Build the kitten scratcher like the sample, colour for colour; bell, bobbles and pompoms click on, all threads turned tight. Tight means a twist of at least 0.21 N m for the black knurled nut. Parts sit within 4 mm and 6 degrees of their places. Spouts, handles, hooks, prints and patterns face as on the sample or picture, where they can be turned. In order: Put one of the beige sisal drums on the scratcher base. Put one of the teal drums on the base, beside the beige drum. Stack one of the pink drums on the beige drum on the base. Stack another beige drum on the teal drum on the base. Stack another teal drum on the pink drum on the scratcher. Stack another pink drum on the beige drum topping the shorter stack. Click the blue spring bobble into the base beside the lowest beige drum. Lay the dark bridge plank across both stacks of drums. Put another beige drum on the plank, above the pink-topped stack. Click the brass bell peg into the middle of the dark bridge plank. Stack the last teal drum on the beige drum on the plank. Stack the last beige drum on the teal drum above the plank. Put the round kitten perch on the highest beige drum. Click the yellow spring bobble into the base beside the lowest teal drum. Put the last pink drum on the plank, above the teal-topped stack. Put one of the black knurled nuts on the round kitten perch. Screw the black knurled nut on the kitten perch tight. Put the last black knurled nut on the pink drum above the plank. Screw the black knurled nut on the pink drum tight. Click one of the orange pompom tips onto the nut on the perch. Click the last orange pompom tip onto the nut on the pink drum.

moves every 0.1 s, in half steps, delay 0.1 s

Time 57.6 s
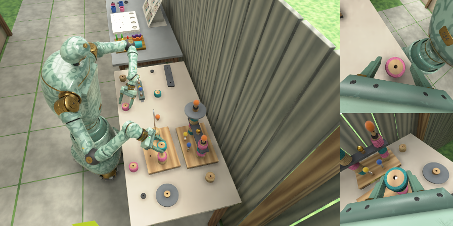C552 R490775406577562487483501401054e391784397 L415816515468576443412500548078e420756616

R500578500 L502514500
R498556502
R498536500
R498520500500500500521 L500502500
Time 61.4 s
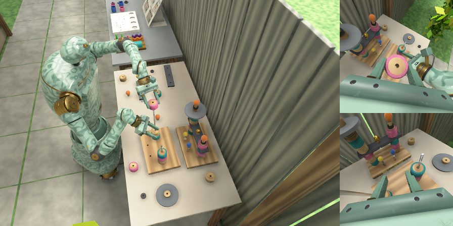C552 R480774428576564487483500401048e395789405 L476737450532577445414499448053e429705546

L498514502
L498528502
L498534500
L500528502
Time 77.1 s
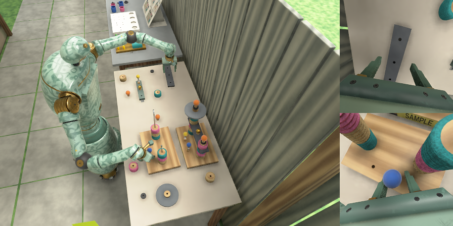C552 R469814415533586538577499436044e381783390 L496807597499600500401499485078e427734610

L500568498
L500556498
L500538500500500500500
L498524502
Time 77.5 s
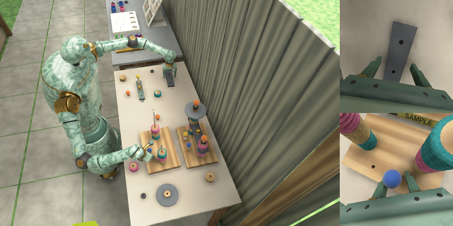C552 R469814415532586538577499436044e381783390 L496821597500600500401500486078e428742608

hold
hold
L500498500
L500500500500500500464
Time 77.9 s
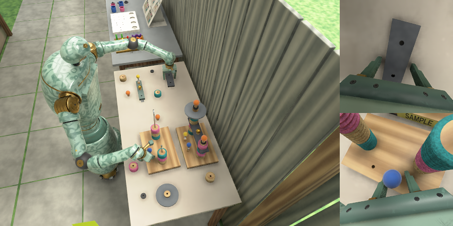C552 R469814415532586538577499436044e381783390 L496824597499600500401500486078e429744607

hold
hold
hold
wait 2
R494484492 L500480500
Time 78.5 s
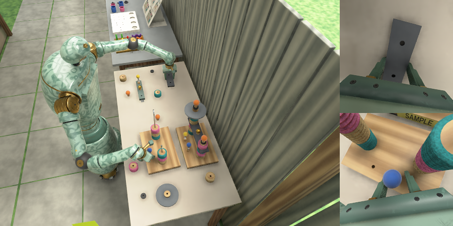C552 R469814415532586538577499436044e381783390 L496824597499600500401499486055e429745607

R487466487 L498458498e497470510
R481440481500502500500 L493434488e495454516
R479422481500506500534 L487426473500502500500
R490410501500516500500 L479434449500506500500
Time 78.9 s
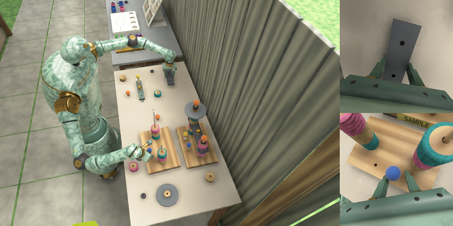C552 R467807413533586538577499436044e379779387 L496817596500600500401500486055e428739609

R503408524500526500500 L472448425500508500500
R512408537500532502500e529460488 L467456414500508502500
R516408539500534502500e542460496 L465458410498508502500
R522412537500536500500e550462501 L465460408498510502500
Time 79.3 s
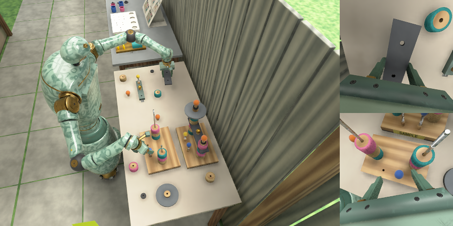C552 R467788416538587532565499424078e381769382 L491805582500600500400500490055e427731611

R532420534500536498500 L465460408500510500500
R548434528500534496500 L467458408500510500500e512464469
R563446519502534494500 L467458408500508500500
R577464512502532492500 L465460410500508502500
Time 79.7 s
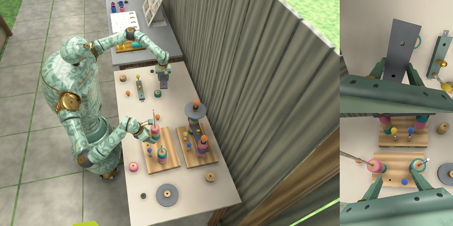C552 R474772423546586521543498410078e393762384 L484797563500600500400500497055e429724607

R590476505500532492500 L465460410500508502500
R594484501499532490500 L467460414498508500500
R588488499499530490500 L470464423498508500500
R568492498500522492500 L477472443500506500500
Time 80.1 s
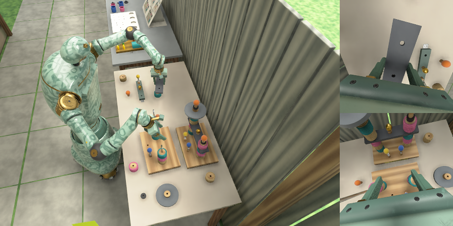C552 R491766425554584509521497402078e408760393 L478789544499600500400499502055e431718598

R544496500500514494500e526506531 L484482463500504500500
R518500499 L493492484
R504500500 L498496494
hold
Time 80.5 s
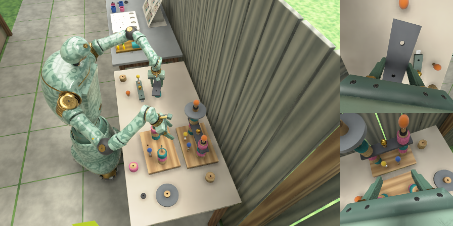C552 R502765425557582503510497401078e414760400 L474785536500600500400500506055e433715593

hold
R500498500 L498496502
R498486500e494482494 L498486502e498498502
R496468500500500498500e487456491 L498468500e494496502
R494450498e486436493 L496452500e492490500
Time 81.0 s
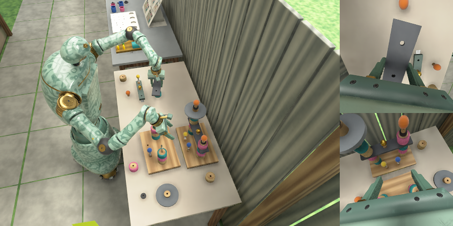C552 R502764425557582503510497401078e414758400 L475784536499600500400499506055e432715594

R494444498e488432497 L496444500500500498500e490482499
R498444500e492432500 L498444500e490478497
R500454502e492440504 L500452500e492480494
R502460500e492446506 L500458500e492480492
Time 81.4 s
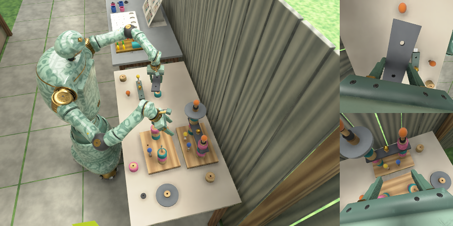C552 R501753425558581503510497401078e412745399 L474773536500600499400500506055e430712594

R500474500e490456507 L500472500e493486490
R500488500e494472502 L500488500e498500494
R500500500500500502500 L500500502502500502500e500508496
hold
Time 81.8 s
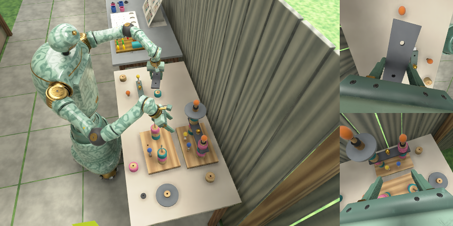C552 R501747425558581503510497401078e410735400 L474767536500600499400500506055e429709592

L500496500500500500500
hold
hold
B500497502
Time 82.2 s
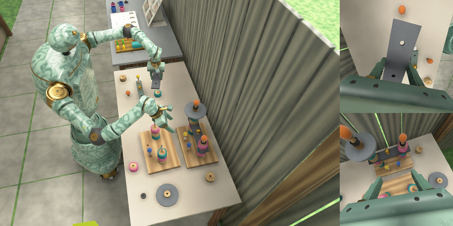C552 R502748425557582503510497401078e410735400 L475767536499600500400499506055e429710592

B500491505
B500484510
L498496496 B500478514
B500471517
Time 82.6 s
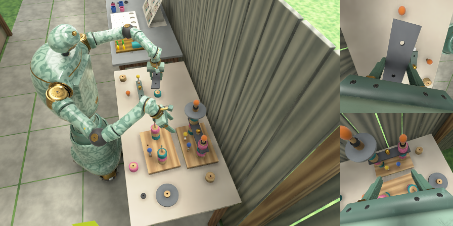C552 R503747424557582504511497401078e411735397 L474767535499600500400499504055e428710590

B501465521
B501459525
B501454528
B501449530
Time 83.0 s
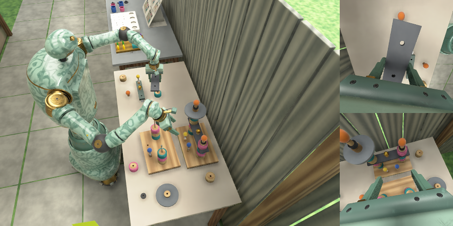C552 R508747420557582507517497402078e418735388 L472767529500600500400500498055e423710581

B502445533
B502442535
B502440537
B502439537
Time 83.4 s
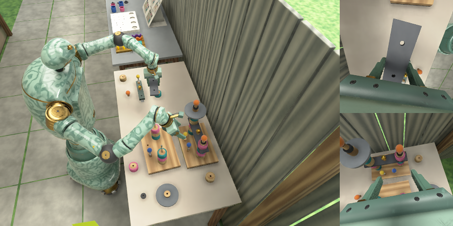C552 R516747414556582513526497404078e429735374 L470767519500600500401500489055e416710567

B502437538
B502437538
B502437538
B502437538
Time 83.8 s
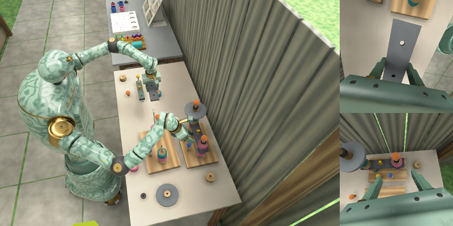C552 R526747408554582519537497407078e444735359 L469767507500600500402500478055e410710549

B502440536
B502442535
B502446533
B502450530
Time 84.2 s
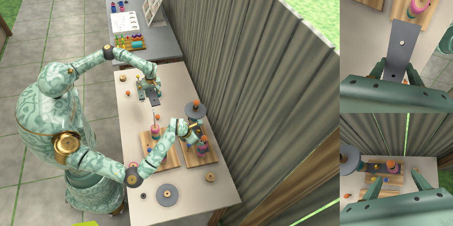C552 R536747404552582525547497412078e461735346 L469767496500600500405500468055e406710531

B501455527
B501460524
B500467521
B500472517
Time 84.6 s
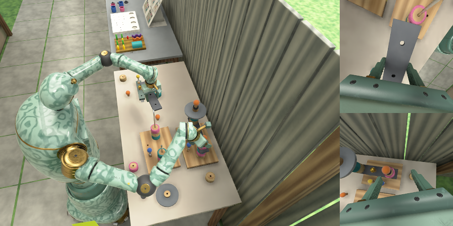C552 R545748401550582529554497416078e474735338 L470767488500600500408499460055e404710518

B500479513
B500486508
B500493504
hold
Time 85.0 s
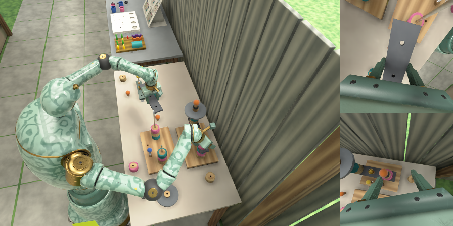C552 R549748400549582531557497418078e480735334 L471767484500600500410499456055e403710511

hold
hold
hold
R500500498 L500496498
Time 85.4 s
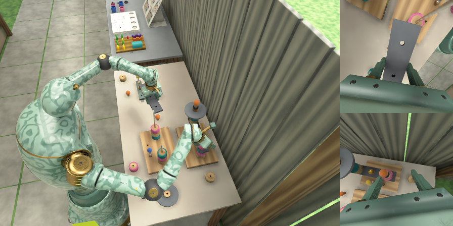C552 R549747400549582531557497418078e481735334 L470767484500600500410499456055e403710511

R499510490502506500500 L507490490
R501524480502514500500 L517480479
R504544464504524500500 L534464462500502500500
R505564452504532500500 L547450447500504500500
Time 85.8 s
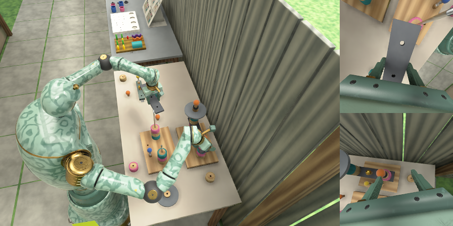C552 R549751398551581528552498414078e480736332 L473764481499600499410499456055e405709509

R509578449506536498500 L555442439
R514584455504536496500 L555440435502504498500
R518588465502538496500 L547438435502508498500
R523592475502538496500 L533436436500512500500
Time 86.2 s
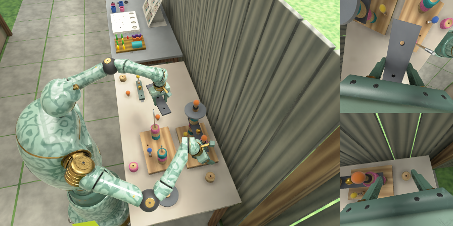C552 R552768388558580516528500404078e476744326 L485753468499600500409499459055e415703494

R525596481502538496500 L514434431500516500500
R527598481500538494500 L498438426500518498500
R525594481500536494500 L488454417500516498500
R521586483500534494500 L483474409500510500500
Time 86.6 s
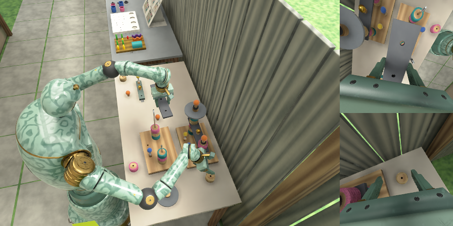C552 R558788383563578500500500400078e474752330 L488740454500600500405500470055e420697480

R515566487500526496500 L483488401
R510540491500516498500 L483494399500502500500
R504516496 L483496401500502500500
R500504500 L483500407500502500500
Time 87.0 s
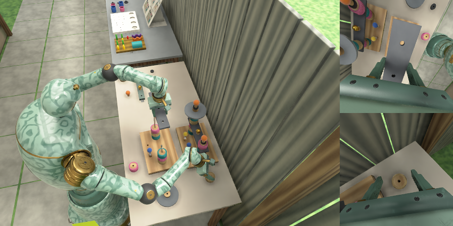C552 R561801380563577490484500401078e473757337 L485738433500600500404500473055e422694471

L489510437
L494518470
R500498502500502500500 L498514492
hold
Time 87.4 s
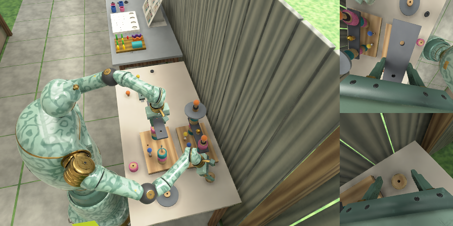C552 R561801381563577489484500401078e472757338 L483740422500600500404500474055e424694463

hold
hold
L498514502
L498528502e502508508
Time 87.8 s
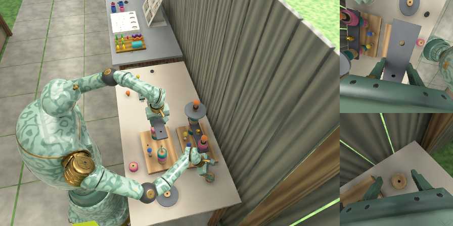C552 R561801381563577489483500401078e473757338 L483740421500600500404500474055e424695463

L498532500
L498526498
L498518498
L498508500
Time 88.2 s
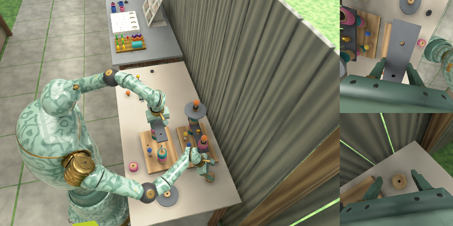C552 R561801381563577489483500401078e473757338 L483747421500600500403500474055e424697464

hold
hold
L500498500
hold
hold
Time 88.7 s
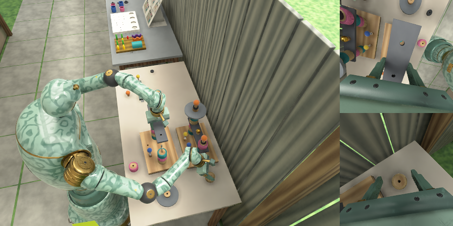C552 R561801381563577489483500401078e473757338 L483748422500600500404500474055e425698465

L498512500
L498528500
L498550500
L498566500
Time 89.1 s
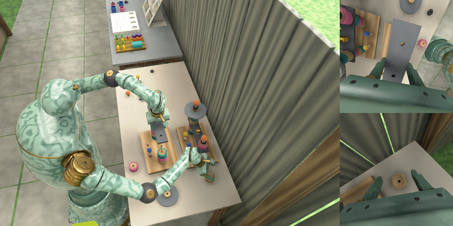C552 R561801381563577489483500401078e473757338 L483751422500600500404500474055e425700465

L498576500
L498574500
L498558500
L498542500
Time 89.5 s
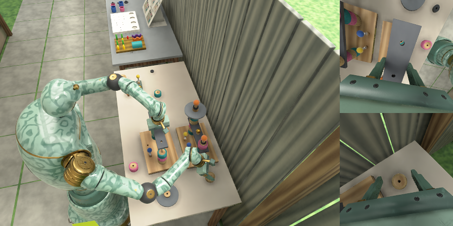C552 R561801381563577489483500401078e473757338 L483766422500600500404500474055e426708467

L498522500
L500510500
hold
L498500500
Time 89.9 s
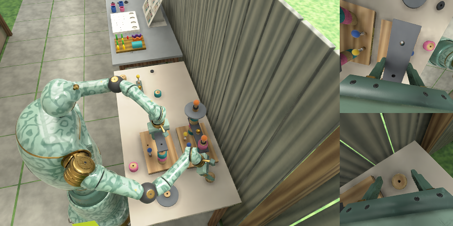C552 R561801381563577489483500401078e473757338 L483772422500600500404500474055e427712467

hold
hold
R498530498 L500510500
R498562498500498498500 L500524498
